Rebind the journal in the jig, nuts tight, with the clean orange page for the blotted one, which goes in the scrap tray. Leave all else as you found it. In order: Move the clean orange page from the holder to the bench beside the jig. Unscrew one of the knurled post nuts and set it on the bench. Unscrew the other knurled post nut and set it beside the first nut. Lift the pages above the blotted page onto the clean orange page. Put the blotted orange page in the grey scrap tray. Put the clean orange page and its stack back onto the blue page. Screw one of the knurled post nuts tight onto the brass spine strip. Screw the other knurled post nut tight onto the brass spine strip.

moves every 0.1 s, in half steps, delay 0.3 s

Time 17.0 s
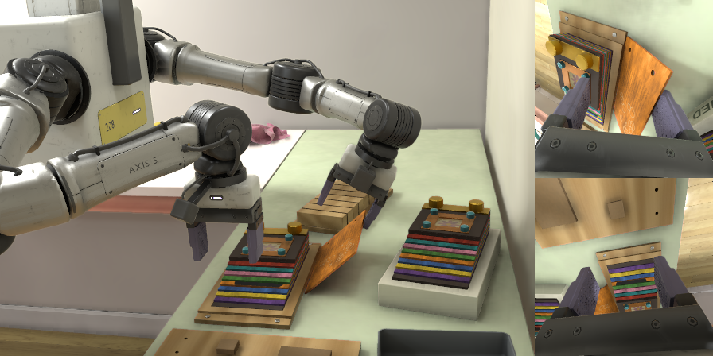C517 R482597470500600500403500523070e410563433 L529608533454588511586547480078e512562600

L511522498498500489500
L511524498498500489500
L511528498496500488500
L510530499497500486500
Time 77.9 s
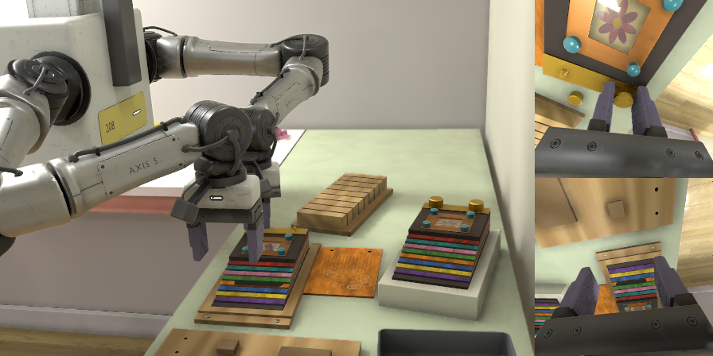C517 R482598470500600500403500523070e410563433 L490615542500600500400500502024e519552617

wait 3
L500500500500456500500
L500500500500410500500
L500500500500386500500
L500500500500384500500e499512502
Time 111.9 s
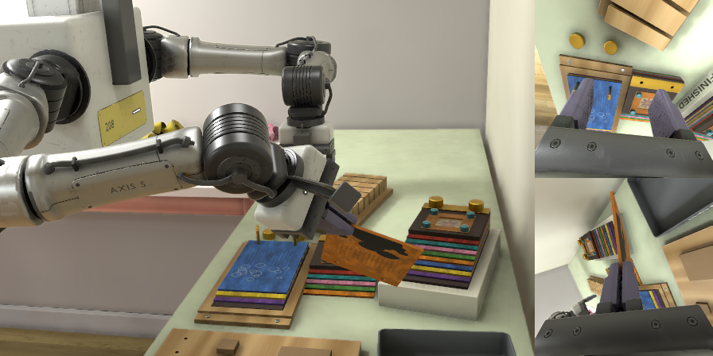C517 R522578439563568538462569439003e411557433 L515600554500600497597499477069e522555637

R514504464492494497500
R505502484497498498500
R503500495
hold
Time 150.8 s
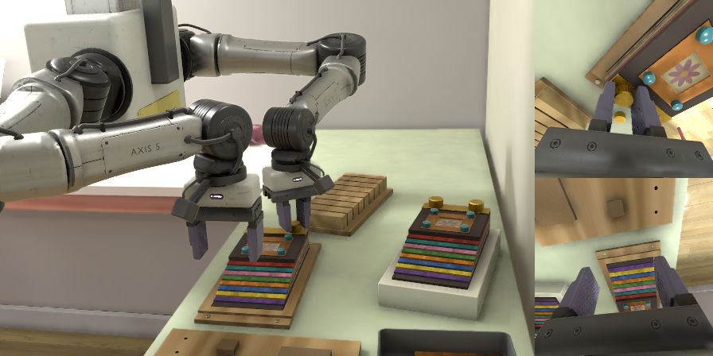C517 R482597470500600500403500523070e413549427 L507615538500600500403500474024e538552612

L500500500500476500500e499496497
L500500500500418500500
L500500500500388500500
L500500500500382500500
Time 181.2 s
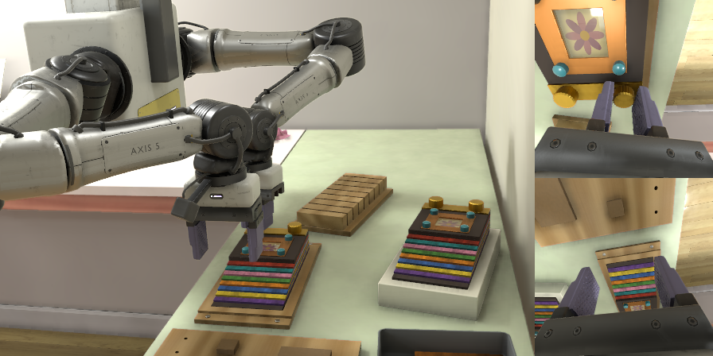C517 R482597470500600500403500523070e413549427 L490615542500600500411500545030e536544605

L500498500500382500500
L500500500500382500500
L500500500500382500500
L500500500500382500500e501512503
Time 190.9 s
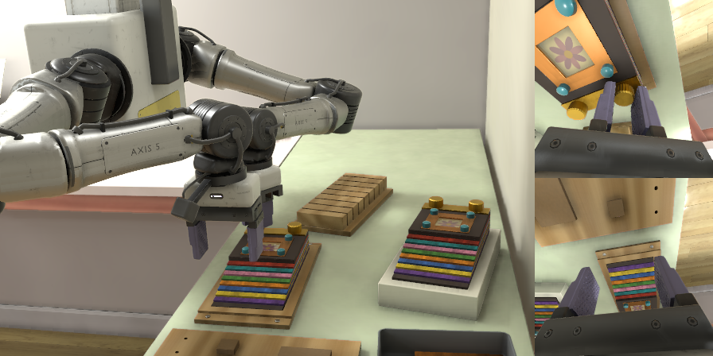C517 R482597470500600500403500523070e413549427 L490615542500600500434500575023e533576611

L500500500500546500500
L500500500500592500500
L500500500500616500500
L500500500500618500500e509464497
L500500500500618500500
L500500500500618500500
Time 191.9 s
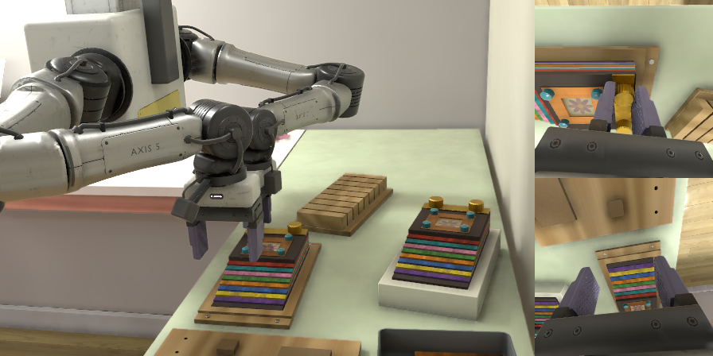C517 R482597470500600500403500523070e413549427 L490615542500600500550500587023e536567610

L500500500500618500500
L500500500500618500500
L500500500500618500500
L500500500500618500500
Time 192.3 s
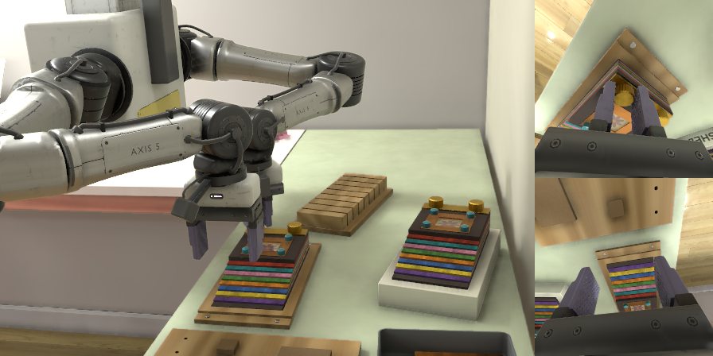C517 R482597470500600500403500523070e413549427 L490615542500600500598500521023e537561609

L500500500500618500500e500476493
L500500500500616500500
L500500500500616500500
L500500500500618500500
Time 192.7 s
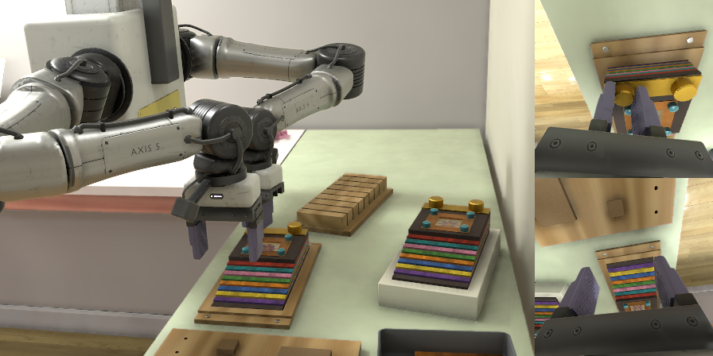C517 R482597470500600500403500523070e413549427 L490615542500600500581500441023e537556608

L500500500502618501500
L500500500502618501500e498478492
L500500500500618500500
L500500500500618500500
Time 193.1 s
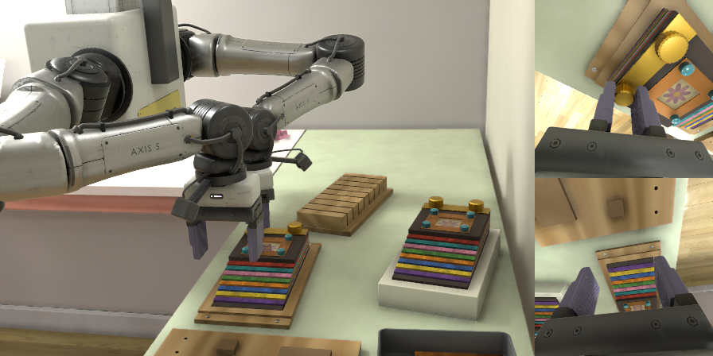C517 R482597470500600500403500523070e413549427 L490615542500600500511500401023e537552607

L500500500500618500500
L500500500500618500500
L500500500500618500500e497482493
L500500500500618500500
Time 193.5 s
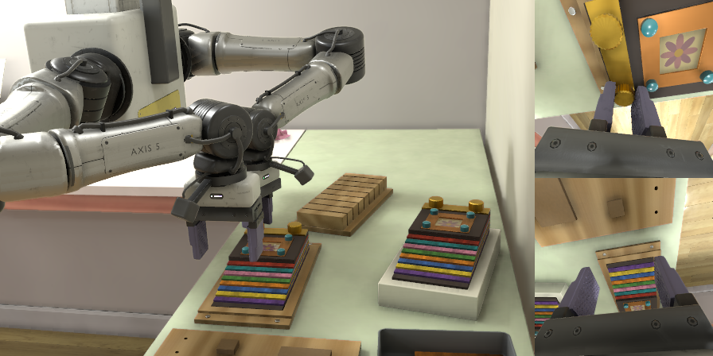C517 R482597470500600500403500523070e413549427 L490615542500600500434500425023e537548606

L500500500500618500500
L500500500500612500510
L500500500500584500508
L500500500500544500500
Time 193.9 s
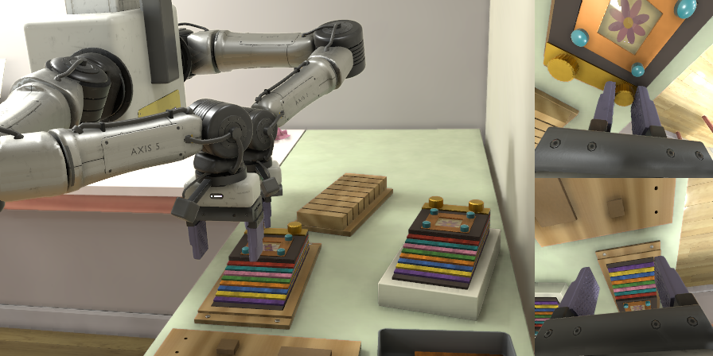C517 R482597470500600500403500523070e413549427 L490615542500600500400500498023e537545605

L500500500500476500500e500498500
L500500500500418500500
L500500500500388500500
L500500500500382500500
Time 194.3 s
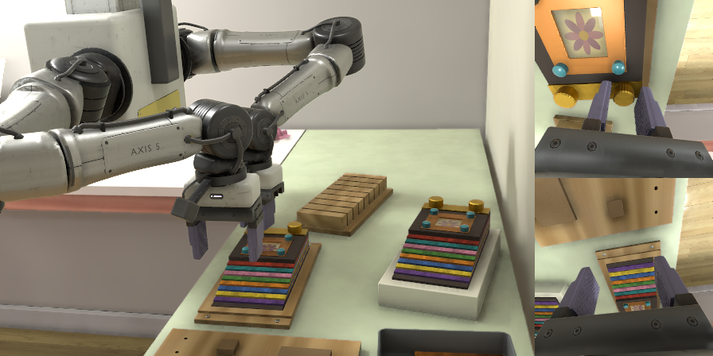C517 R482597470500600500403500523070e413549427 L490615542500600500410500545033e536543605

L500500500500382500500
L500500500500382500500e501512503
L500500500500382500500
L500500500500382500500
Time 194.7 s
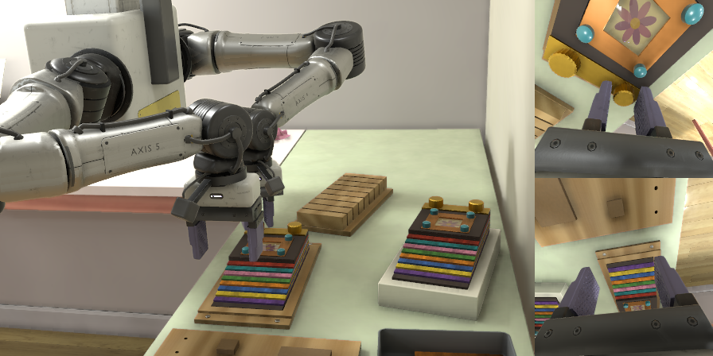C517 R482597470500600500403500523070e413549427 L490615542500600500405500469031e537545605

L500500500500382500500
L500500500500384500500
L500500500500382500500
L500500500500382500500e499514502
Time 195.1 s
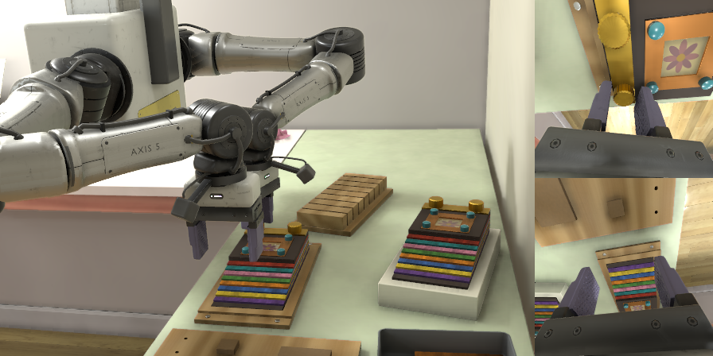C517 R482597470500600500403500523070e413549427 L490615542500600500459500409031e537548606

L500500500500382500500
L500500500500382500500
L500500500500382500500
L500500500500384500500
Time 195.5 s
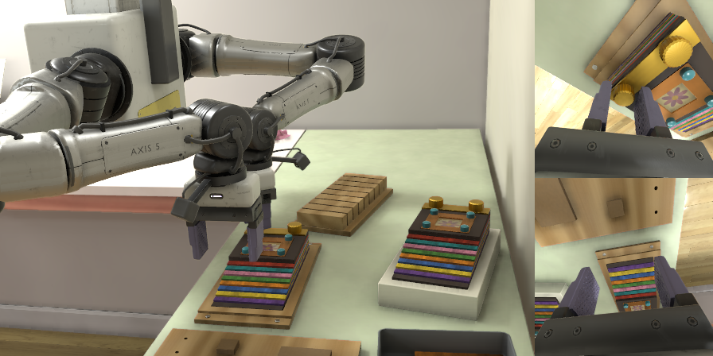C517 R482597470500600500403500523070e413549427 L490615542500600500540500408031e537552608

L500500500500382500500
L500500500500382500500e497518501
L500500500500382500500
L500500500500384500500
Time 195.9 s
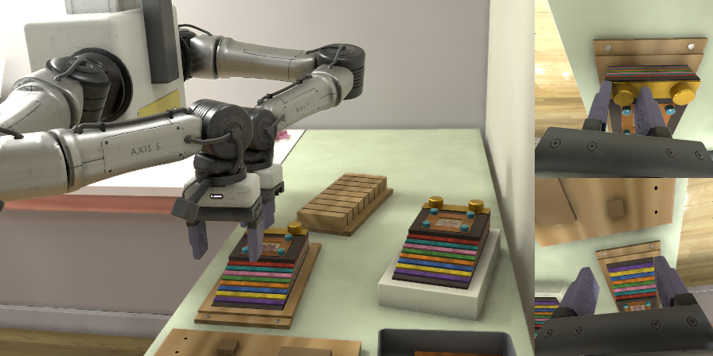C517 R482597470500600500403500523070e413549427 L490615542500600500595500467031e537557609

L500500500500382500500
L500500500500382500500
L500500500500382500500e495526504
L500500500500382500500
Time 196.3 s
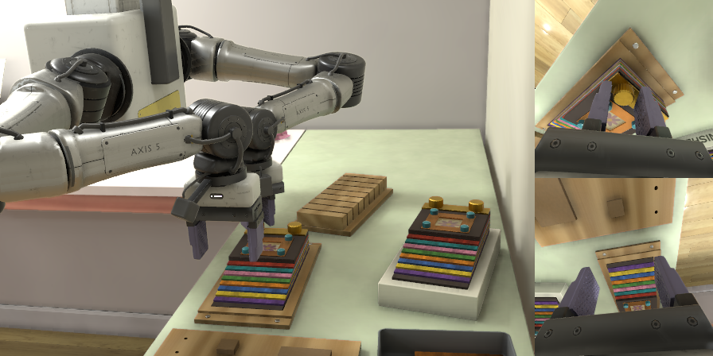C517 R482597470500600500403500523070e413549427 L490615542500600500588500548031e537561609

L500500500500382500500
L498500499500382500500
L500500500500384500500e493528503
L500500500500388500468
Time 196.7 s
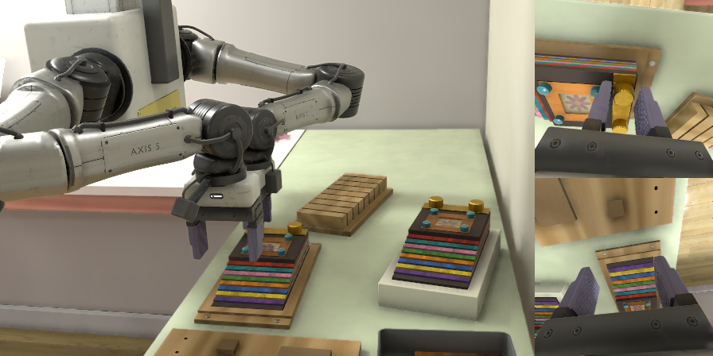C517 R482597470500600500403500523070e413549427 L490615542500600500523500597031e536567610

L500500500500416500500
L500500500500450500500
L500502500500478500500
hold
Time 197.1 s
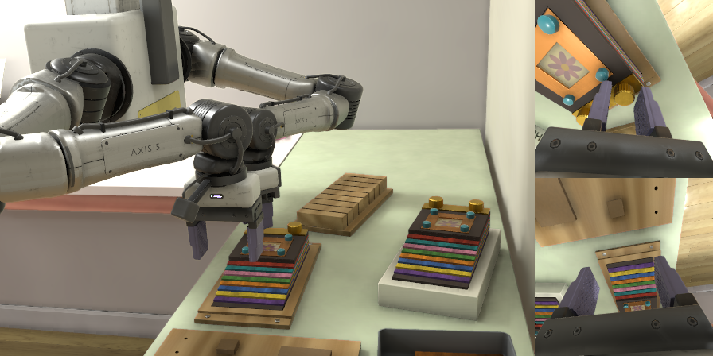C517 R482597470500600500403500523070e413549427 L490615542500600500446500584031e534573611

hold
hold
hold
L500502500500546500500
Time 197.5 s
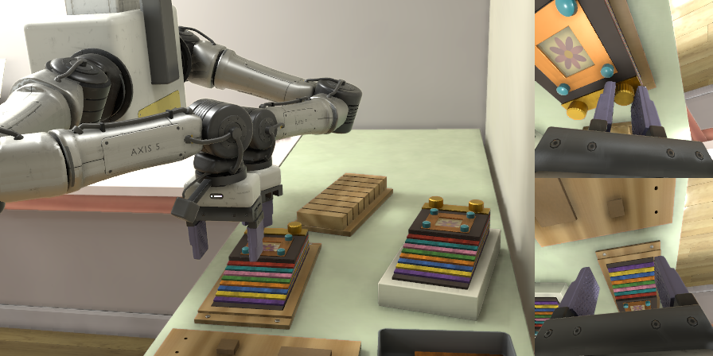C517 R482597470500600500403500523070e413549427 L490615542500600500434500575023e533576611

L500502500500594500500e509468497
L500502500500618500500
L500502500500618500500
L500502500500618500500
L500502500500618500500
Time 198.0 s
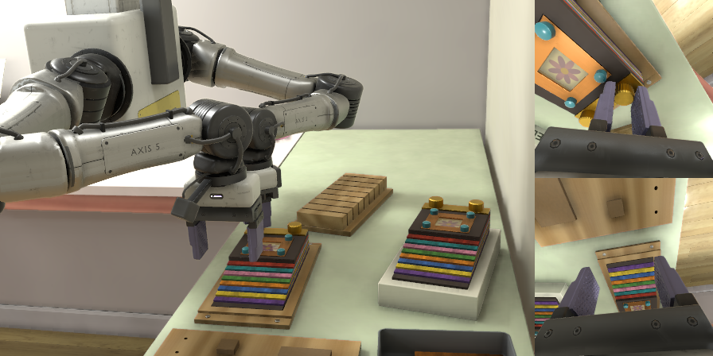C517 R482597470500600500403500523070e413549427 L490615542500600500469500595023e534573611

L500502500500620500500e506466494
L500502500500618500500
L500502500500618500500
L500502500500618500500
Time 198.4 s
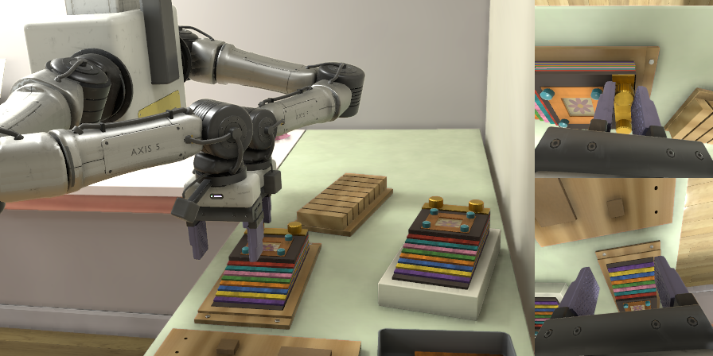C517 R482597470500600500403500523070e413549427 L490615542500600500550500587023e536567610

L500502500500618500500
L500502500500618500500
L500502500500618500500e502472494
L500502500500618500500
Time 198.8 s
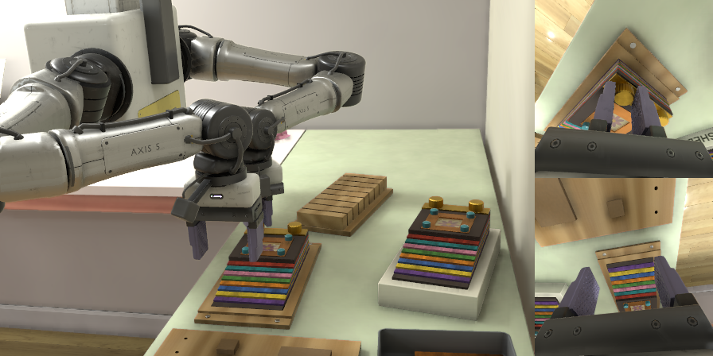C517 R482597470500600500403500523070e413549427 L490615542500600500598500521023e537561609

L500502500500618500500
L500502500500618500500
L500502500500618500500
L500502500500620500500
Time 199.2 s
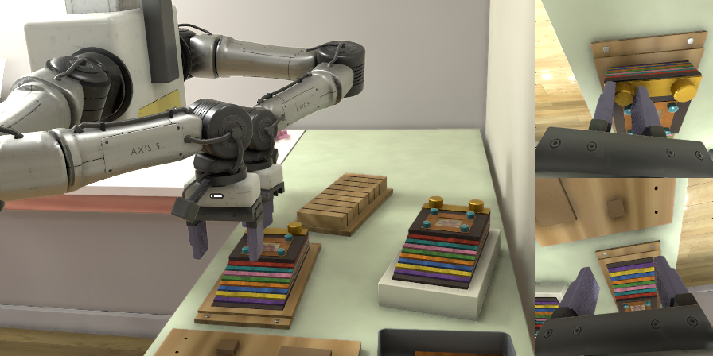C517 R482597470500600500403500523070e413549427 L490615542500600500582500442023e537555608

L500502500500620500500
L500502500500618500500
L500502500500618500500e498476492
L500500500500620500500
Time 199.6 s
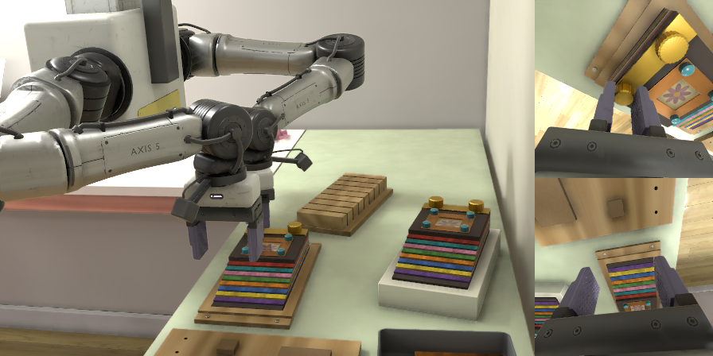C517 R482597470500600500403500523070e413549427 L490615542500600500512500401023e537552607

L500500500500620500500
L500502500500620500500
L500502500500620500500
L500500500500620500500
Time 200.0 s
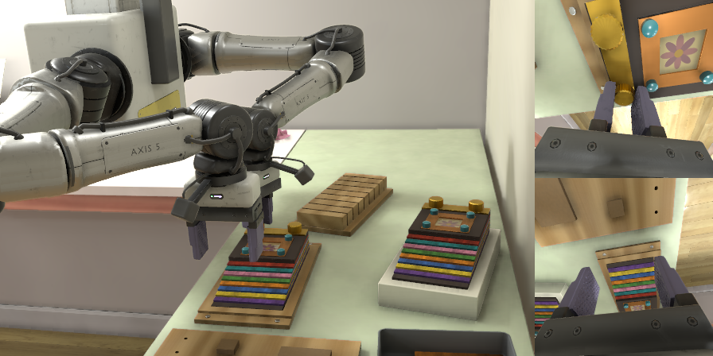C517 R482597470500600500403500523070e413549427 L490615542500600500435500424023e537547606

L500500500500620500500
L500500500500614500500e497482493
L500500500500586500500
L500500500500554500500
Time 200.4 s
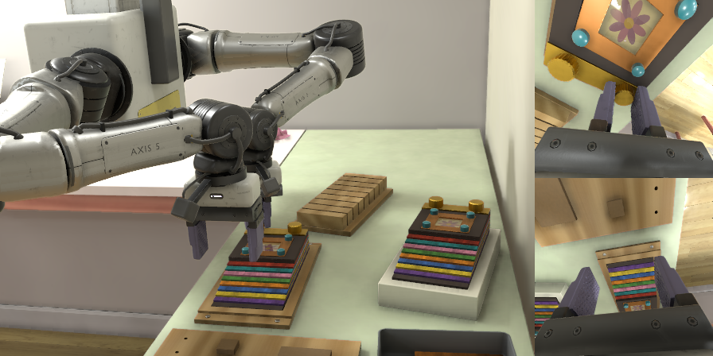C517 R482597470500600500403500523070e413549427 L490615542500600500400500498023e537545605

L500500500500526500500
hold
hold
L500500500500502500512
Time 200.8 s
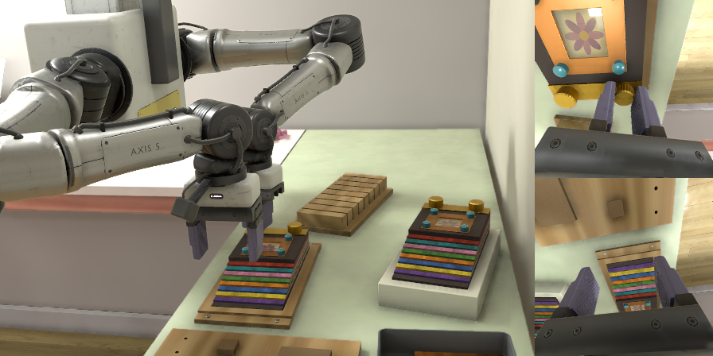C517 R482597470500600500403500523070e413549427 L490615542500600500412500548023e536542604

hold
hold
hold
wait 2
L500498500500502500540
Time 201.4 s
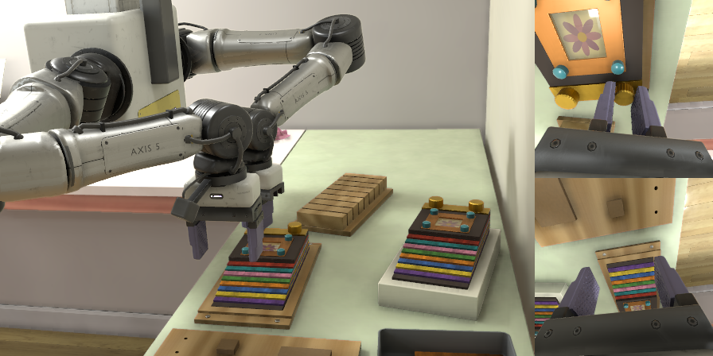C517 R482597470500600500403500523070e413549427 L490615542500600500413500549026e536542604

L500480500500500500540
L500460500500498500536
L502454504500486500500
L503458507500468500500
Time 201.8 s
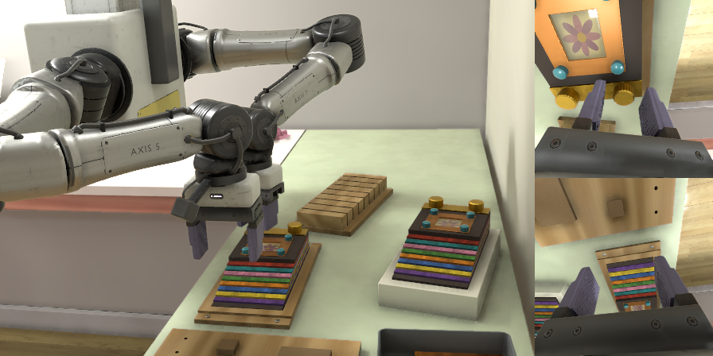C517 R482597470500600500403500523070e413549427 L490614542500600500413500550049e536542604

L505470510500442500500
L507478514500418500500e504482519
L511480519500400500500e505482525
L512478522500388500500e506482528
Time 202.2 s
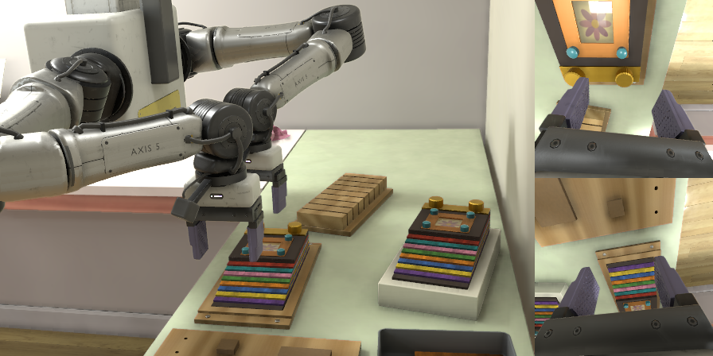C517 R482597470500600500403500523070e413549427 L490606543500600500407500536080e537537606

L509478523500384500500e504482527
L509480523500382500500
L510480521500382500500
L512478522500382500500
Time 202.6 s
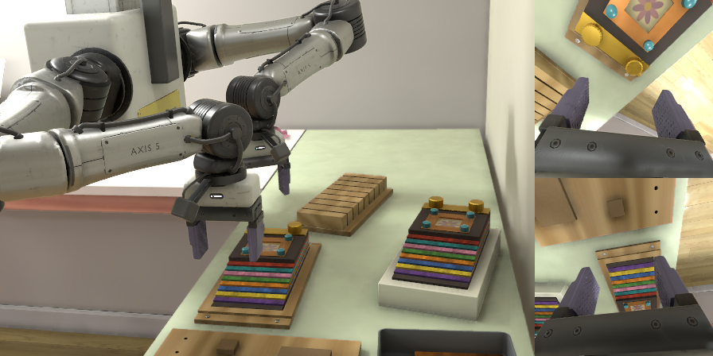C517 R482597470500600500403500523070e413549427 L493601547500600500406500465080e538534611

L510478521500382500500e501476527
L510478521500384500500e500474526
L510478521500384500500e498472525
L512478522500384500500
